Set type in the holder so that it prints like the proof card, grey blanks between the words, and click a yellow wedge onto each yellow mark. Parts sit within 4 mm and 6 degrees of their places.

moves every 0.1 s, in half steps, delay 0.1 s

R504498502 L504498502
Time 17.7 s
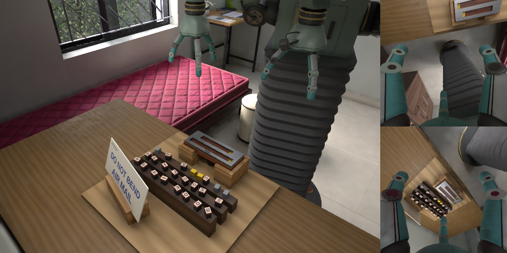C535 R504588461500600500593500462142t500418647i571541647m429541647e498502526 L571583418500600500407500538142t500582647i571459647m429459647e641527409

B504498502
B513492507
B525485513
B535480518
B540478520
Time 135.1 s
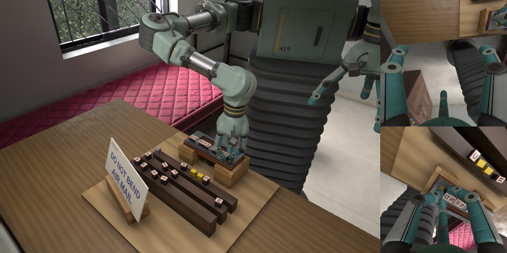C535 R531641409499600498420500560011t500492647i516507649m486506648e477561449 L592583384500600500405500530142t500582647i571459647m429459647e662527393

hold
hold
Rt500495499i506503500m496503499
Ri505503500
Rt500496500m496502500
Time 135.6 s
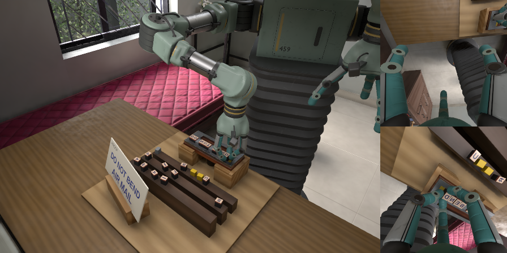C535 R531641409499600498420500560013t500491647i517508649m485506648e477561449 L592583384500600500405500530142t500582647i571459647m429459647e662528393

Ri503502499m494503500
Ri501502499m496503500
Ri501502499m497503500
Ri500501499m499502500
Ri500501499
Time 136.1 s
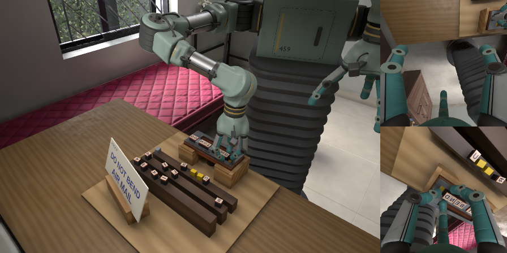C535 R531641409499600498420500560025t500487647i521512648m479511647e477561449 L592583384500600500405500530142t500582647i571459647m429459647e662528393

Rm500501499
Ri500501499
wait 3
R499484502
R497470503498506499500
R480468500498532499500
R462476501497562497500
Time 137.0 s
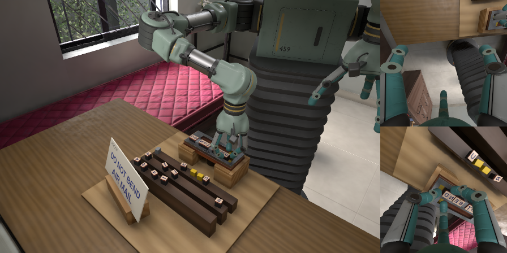C535 R530638409499600498421501562025t500487647i521512647m479512647e477560450 L592583384500600500405500530142t500582647i571459647m429459647e662528393

R440486503495588496500
R427490503493600495500
R416492503494606498500
R412492502494608498500
R412494502494608499500
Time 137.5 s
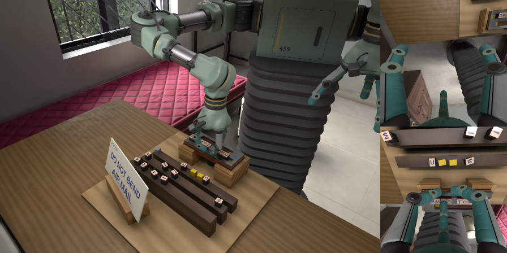C535 R516636409499600494479505598025t500487647i521512647m479512647e469562460 L592583384500600500405500530142t500582647i571459647m429459647e662528393

R410494501491608501500
R410494501492608503500
R409496500492608503500
R409496500494608504500
R409496500493606506500
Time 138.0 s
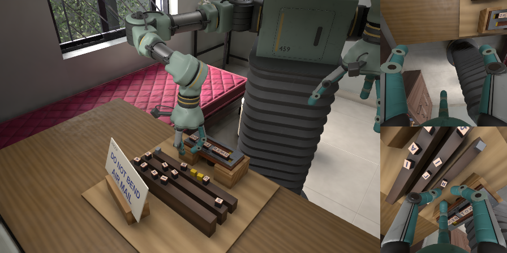C535 R495635408493599492558511581025t500487647i521512647m479512647e463565472 L592583384500600500405500530142t500582647i571459647m429459647e662528393

R409496500495606507500
R409496498497608507500
R409498498497608507500
R414498498499606508500
R420500499499600508500
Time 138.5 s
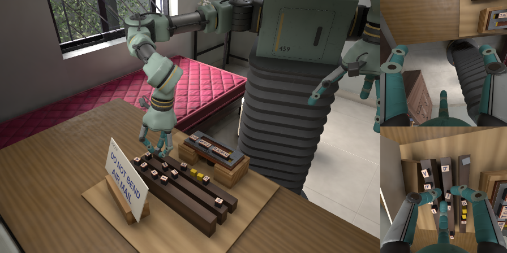C535 R474635408484599499598516512025t500487647i521512647m479512647e461567475 L592583384500600500405500530142t500582647i571459647m429459647e662528393

R430500501499592508500
R444500500499576506500
R456502501502560505500
R474508500501536503500
R489512500
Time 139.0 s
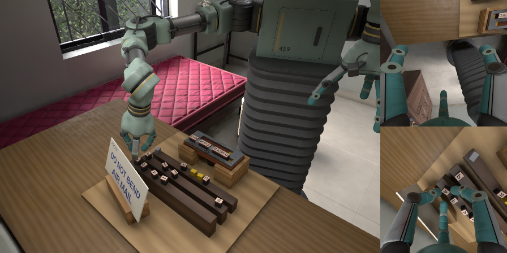C535 R460636408483598510586520454025t500487647i521512647m479512647e462569473 L592583384500600500405500530142t500582647i571459647m429459647e662528393

R499510502499504502500
hold
R504498502
hold
hold
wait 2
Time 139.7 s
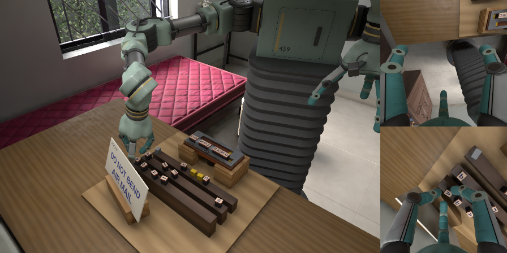C535 R459638408482598511584521450025t500487647i521512647m479512647e463570472 L592583384500600500405500530142t500582647i571459647m429459647e662527393

R504494502
hold
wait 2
R504506502500502500500t500494500i496497500m504498500
R502516501500506500500
R504524502
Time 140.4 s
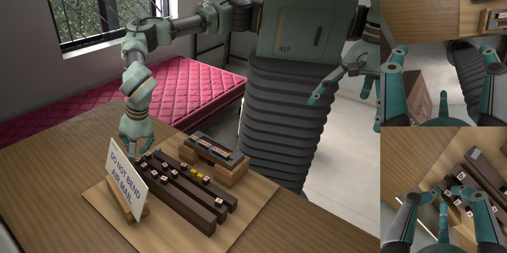C535 R459638408482598511584521450025t500485647i520512647m480512647e463570472 L592583384500600500405500530142t500582647i571459647m429459647e662528393

R502522501
R504516502
R502510501
hold
hold
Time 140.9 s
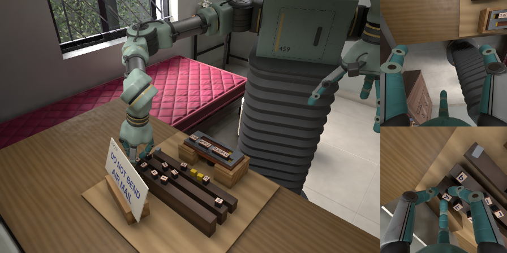C535 R459643408483598511583521448023t500481647i517510647m483510647e464573471 L592583384500600500405500530142t500582647i571459647m429459647e662528393

hold
Rt500507500i496498501m504497501
hold
Rt500506500i495497500m505497500
Ri493496498m507496498
Ri493496498m508496498
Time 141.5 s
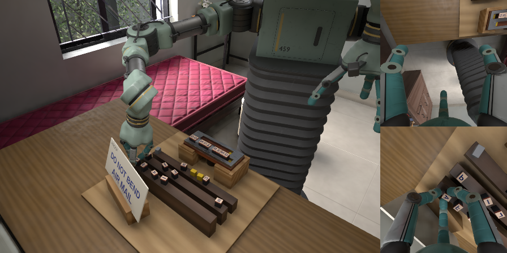C535 R459643408483598511583521448014t500487647i514508648m486508648e464573471 L592583384500600500405500530142t500582647i571459647m429459647e662527393

Ri493497498m508497498
Rm507499498
Ri493499497
hold
hold
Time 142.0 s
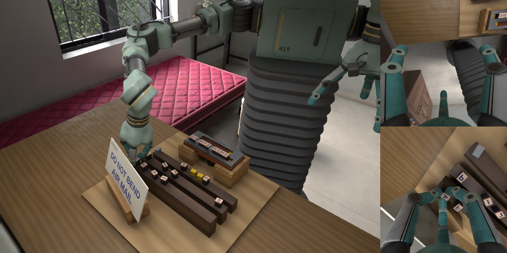C535 R459643408483598511583521448011t500488647i513505648m487505648e464573471 L592583384500600500405500530142t500582647i571459647m429459647e662528393

R508484508
R512470512500494500500
R520462515498468499500
R526464515499438497500
R533472520500412496500
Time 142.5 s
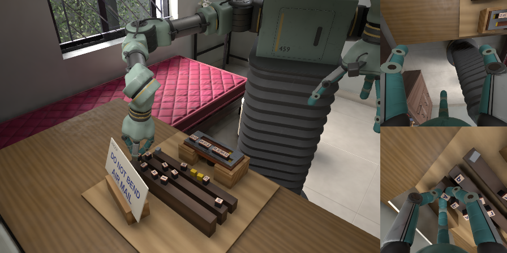C535 R461639409482598509588520457011t500488647i513505648m487505648e462571473 L592583384500600500405500530142t500582647i571459647m429459647e662528393

R539478521499396493500
R544482525501390494500
R545484526501388494500
R547486527501388494500
R547490527503388493500
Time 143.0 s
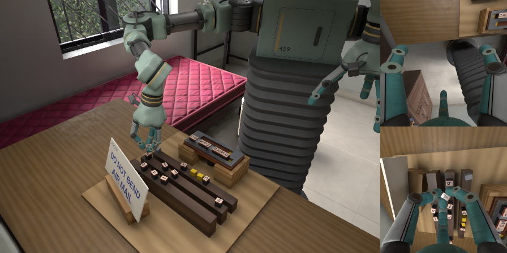C535 R469635414485599495593516533011t500488647i513505648m487505648e458567483 L592583384500600500405500530142t500582647i571459647m429459647e662528393

R547490527505388493500e492482525
R548490525504386495500
R550490526506386496500
R552492526506386496500
R552494526507388499500
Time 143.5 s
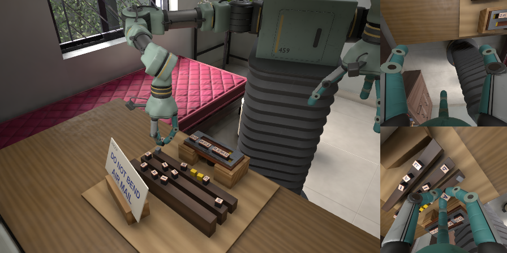C535 R480634419496599490535511593011t500488647i513505648m487505648e457564490 L592583384500600500405500530142t500582647i571459647m429459647e662528393

R550494526507388499500
R552494526506386501500
R552494526506386501500
R552496526506386502500
R552496526506388502500e507480473
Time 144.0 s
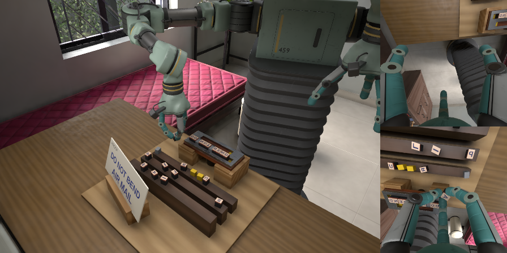C535 R491633425503600495451506587011t500488647i513505648m487505648e457562489 L592583384500600500405500530142t500582647i571459647m429459647e662528393

R553496525505388504500
R553496525504386506500
R552500526504386506500
R552500526502386505500
R550500526500388504500
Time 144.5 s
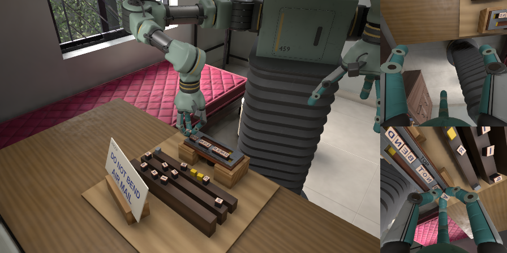C535 R502633430501600501402501519011t500488647i513505648m487505648e458558484 L592583384500600500405500530142t500582647i571459647m429459647e662528393

R548500525499388506500
R544502523498394506500
R539502521498402506500
R532506518498422504500
R526510515499440502500e509492480
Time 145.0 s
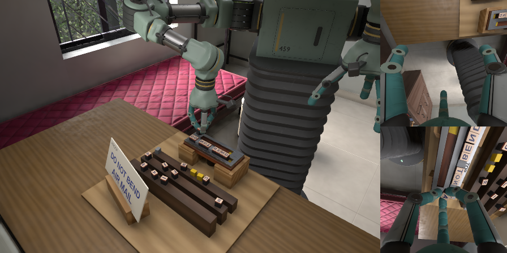C535 R512635435496600498422496437011t500488647i513505648m487505648e461554477 L592583384500600500405500530142t500582647i571459647m429459647e662528393

R518514510499464502500
R509516504
R504512502
hold
hold
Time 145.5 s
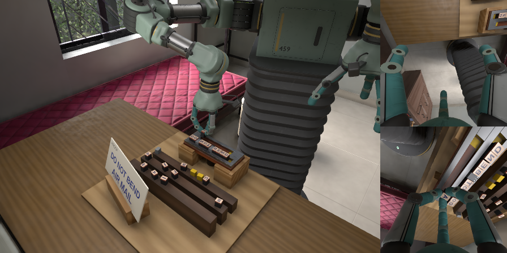C535 R514638436496600497433495426011t500488647i513505648m487505648e462554474 L592583384500600500405500530142t500582647i571459647m429459647e662528393

hold
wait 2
R503504503502502501500
R503510503
R506510507501502503500
R508504508502502501500
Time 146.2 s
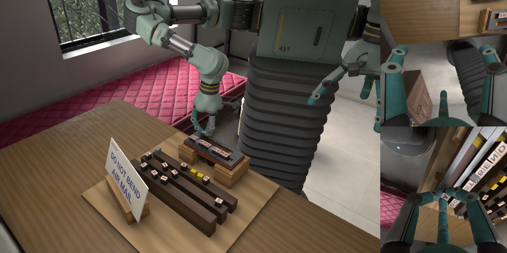C535 R514639437495600498432496426011t500488647i513505648m487505648e462555474 L592583384500600500405500530142t500582647i571459647m429459647e662528393

R507500505509500495500
R502498501516500487500
R495498496525500478500
R492500492529500473500
R493502495522500479500
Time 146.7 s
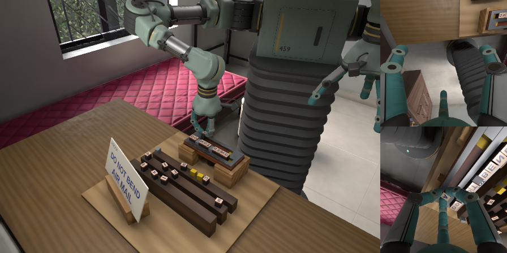C535 R514640437503600509432509427011t500488647i513506648m487505648e462556474 L592583384500600500405500530142t500582647i571459647m429459647e662528393

R494506498
hold
hold
R502498501500500500500
hold
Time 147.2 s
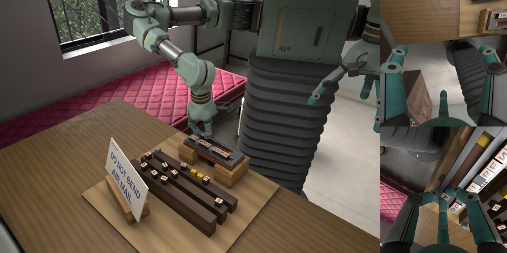C535 R513641436510598516433519428011t500488647i513505648m487505648e462557474 L592583384500600500405500530142t500582647i571459647m429459647e662528393

hold
Rt500493500i504503500m496503500
hold
Ri504502500m496503500
Ri505503500m496502500
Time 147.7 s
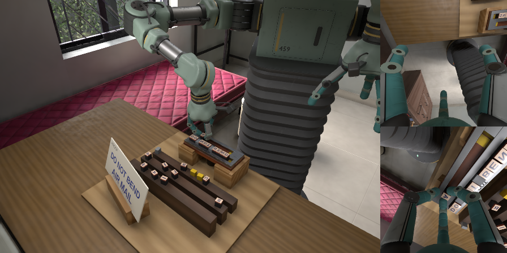C535 R513641436511598517433519428019t500482647i516508648m485508648e462557474 L592583384500600500405500530142t500582647i571459647m429459647e662528393

Rm496503500
Ri502503499m497503499
hold
hold
hold
hold
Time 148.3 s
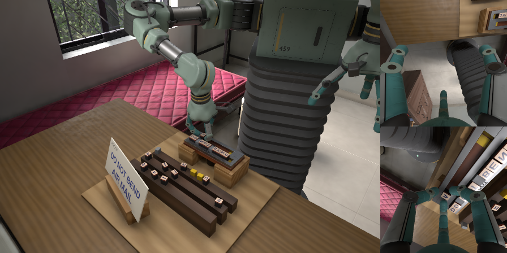C535 R513641436511598517433519428027t500481647i519511647m480511647e462557474 L592583384500600500405500530142t500582647i571459647m429459647e662528393

R503484503
R499472497500504500500
R486468472497528501500
R468474443497554503500
R451482416497574503500
R442488401496580505500
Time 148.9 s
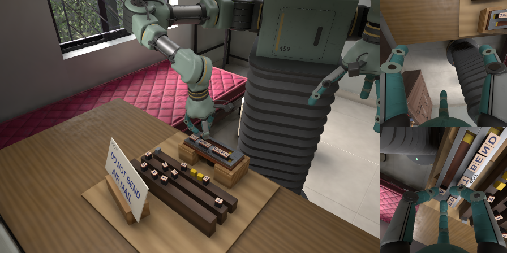C535 R511637432512598514424518438027t500481647i520511647m480511647e461556475 L592583384500600500405500530142t500582647i571459647m429459647e662527393

R439492393496580505500
R437494393495580507500
R438494391495580507500
R439496393495578507500
R444496398498576506500
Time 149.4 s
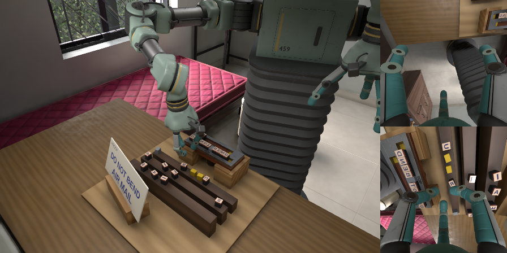C535 R497635408514599503401514493027t500481647i520511647m480511647e463558470 L592583384500600500405500530142t500582647i571459647m429459647e662528393

R450500409498570506500
R459502424498560506500
R468506443498548506500
R482510466498530504500
R493512486
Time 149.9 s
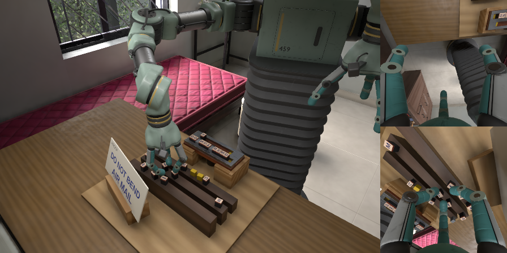C535 R486636388510599496410511542027t500481647i520511647m480511647e469560459 L592583384500600500405500530142t500582647i571459647m429459647e662527393

hold
hold
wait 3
R501498503
hold
hold
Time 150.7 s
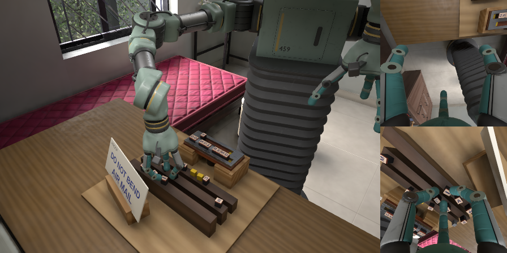C535 R484638386509599495413511548027t500481647i520511647m480511647e470562458 L592583384500600500405500530142t500582647i571459647m429459647e662527393

R503508503
R503518503
R503524503
R502520501
R502516501
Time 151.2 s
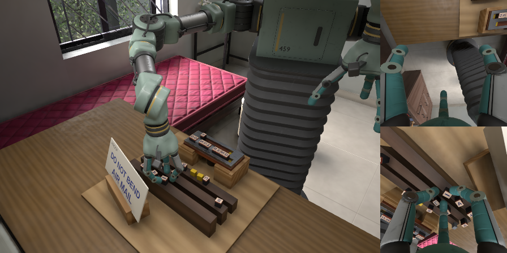C535 R484642386509599495413511548027t500481647i520511647m480511647e470563458 L592583384500600500405500530142t500582647i571459647m429459647e662527393

R503510503
R503504503
hold
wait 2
Rt500507500i496498501m504498501
hold
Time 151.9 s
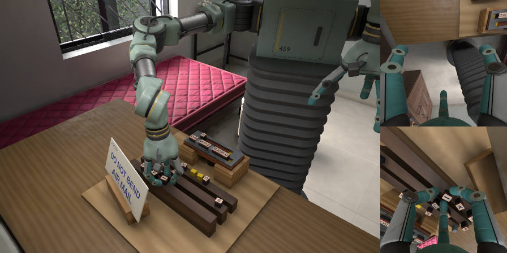C535 R484644387509599495413511548027t500481647i520511647m480511647e471565457 L592583384500600500405500530142t500582647i571459647m429459647e662527393

Ri496498501m505498501
Ri494497499m506497499
Ri494496499m507496499
Ri493496498m507496498
Ri493496498m508496497
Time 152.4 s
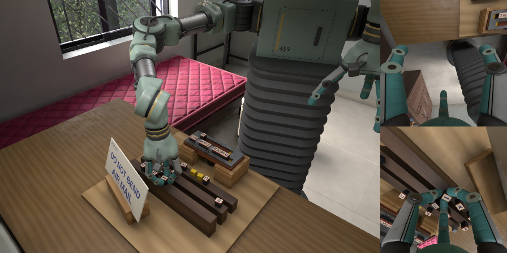C535 R484644387509599495413511548013t500488647i514508647m486508648e471565457 L592583384500600500405500530142t500582647i571459647m429459647e662527393

Ri492497497m509496496
hold
Ri492499498m508498497
hold
Rt500501499i492499497
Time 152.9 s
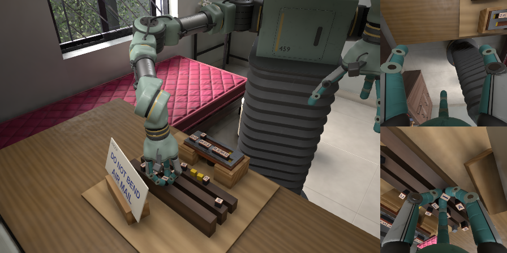C535 R484644387509599495413511548010t500488647i513505648m487505648e471565457 L592583384500600500405500530142t500582647i571459647m429459647e662527393

hold
R501494503
R503484503
R508470508502496501500
R525458528502474505500e498464504 Le496502498
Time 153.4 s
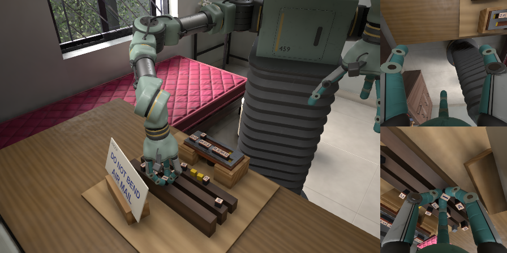C535 R484643387509599495413511548010t500488646i513505648m487505648e471565458 L592583384500600500405500530142t500582647i571459647m429459647e662527393

R545454552504448511500
R565460576503426514500
R578470592504418515500
R583480601502418516500
R584486603500418515500
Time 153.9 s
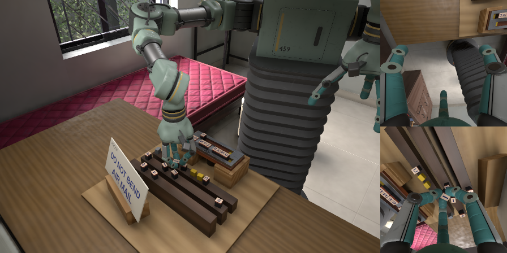C535 R494635398503600499401503511010t500488646i513505648m487505648e468555462 L592583384500600500405500530142t500582647i571459647m429459647e662527393

R582490603498418514500
R583494601498418514500
R580498597496422514500
R573504590494428513500
R558508573494440508500
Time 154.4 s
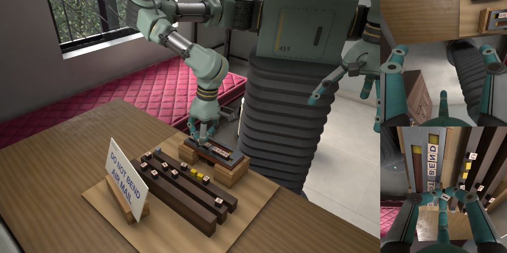C535 R511634420492600495413490451010t500488646i513505648m487505648e467549466 L592583384500600500405500530142t500582647i571459647m429459647e662527393

R544514554496454505500
R528518531497474503500
R513518514
R504512506500498500500
hold
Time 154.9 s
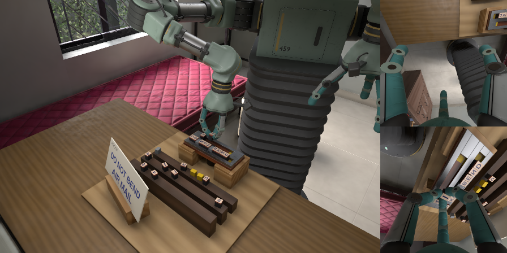C535 R520637431489599488434484427010t500488646i513505648m487505648e468550463 L592583384500600500405500530142t500582647i571459647m429459647e662527393

R501500503
hold
hold
R504504502497500501500
R506510502495500502500
R506510507
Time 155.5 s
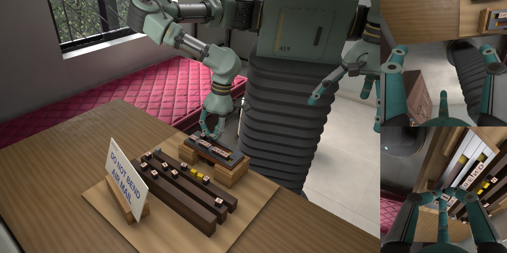C535 R520638431490599488434484427010t500488646i513505648m487505648e468551463 L592583384500600500405500530142t500582647i571459647m429459647e662527393

R507506509499500502500
R504500506506500496500
R502498501516500487500
R495498496525500478500
R494498493529500473500
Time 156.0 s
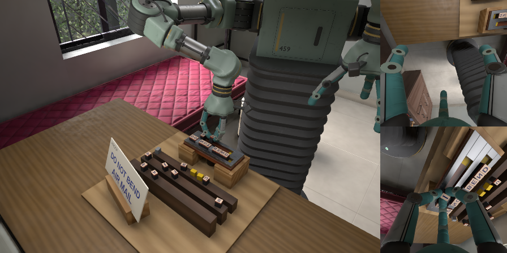C535 R521640432491599491433487427010t500488646i513505648m487505648e468552463 L592583384500600500405500530142t500582647i571459647m429459647e662527393

R494502493522500479500
R498504495512500488500
R500504500
R502502501
hold
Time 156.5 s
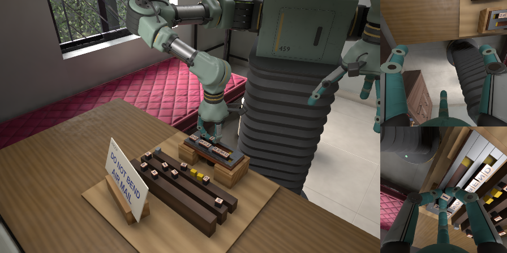C535 R520641430505600505433507426010t500488646i513505648m487505648e466554466 L592583384500600500405500530142t500582647i571459647m429459647e662527393

hold
hold
Rt500494499i504503500m496503500
hold
Rt500494499i504503500m496503500
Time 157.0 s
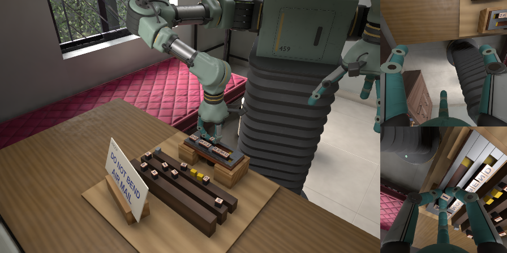C535 R520641430505600505433507426012t500487646i513506648m487506648e466554466 L592583384500600500405500530142t500582647i571459647m429459647e662527393

Rt500496501i505503500m495503500
Rt500498501i503502499m497502499
Ri501502499m499502499
Rm500502499
Rm500501500
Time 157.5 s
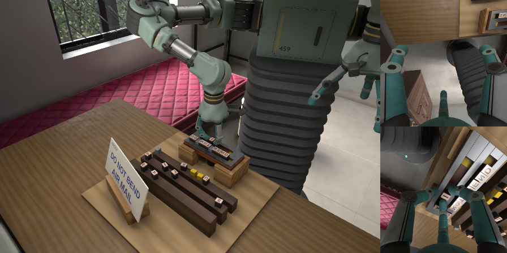C535 R520641430505600505433507426024t500480646i519510647m482509647e466554466 L592583384500600500405500530142t500582647i571459647m429459647e662527393

hold
hold
R498486504
R492476503500498500500
R472472484497490501500
R452478460497480503500
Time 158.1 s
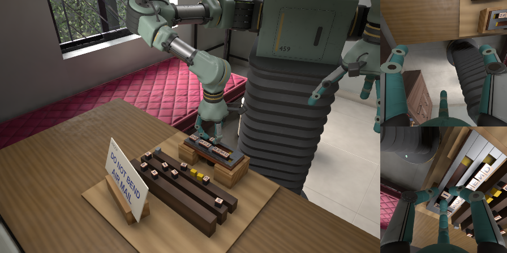C535 R519640430505600505433507426025t500480646i518510647m482510647e465553467 L592583384500600500405500530142t500582647i571459647m429459647e662527393

R433488439496474505500
R424498428496472505500
R425506427494472504500
R431514433494474504500
R446522449494478504500
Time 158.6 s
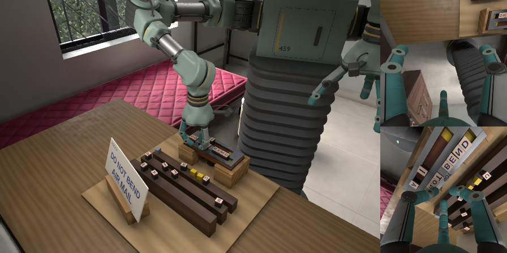C535 R505638418502600503447503415025t500480646i518510647m482510647e465550468 L592583384500600500405500530142t500582647i571459647m429459647e662527393

R463528465497484503500
R479526482
R492520494
R500510500
hold
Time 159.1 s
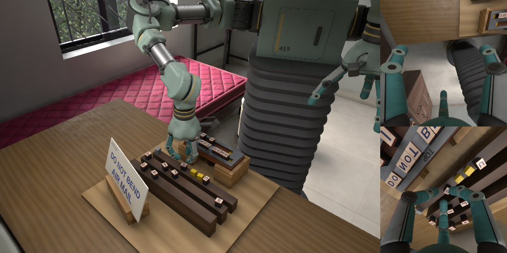C535 R497644410500600501457501410025t500480646i518510647m482510647e466553465 L592583384500600500405500530142t500582647i571459647m429459647e662527393

hold
hold
R502506501t500498500i501501500m499501500
R502516501
R502522501t500498500
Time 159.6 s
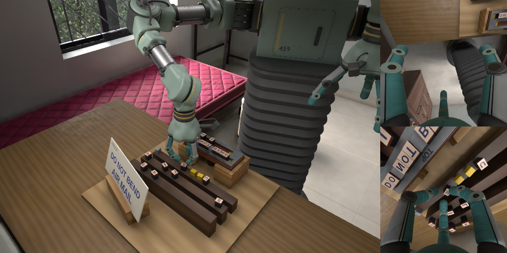C535 R497645410500600500457500410026t500480646i519511647m482511647e466554465 L592583384500600500405500530142t500582647i571459647m429459647e662527393

R503520503
R503516503
R503512503
hold
R502500501
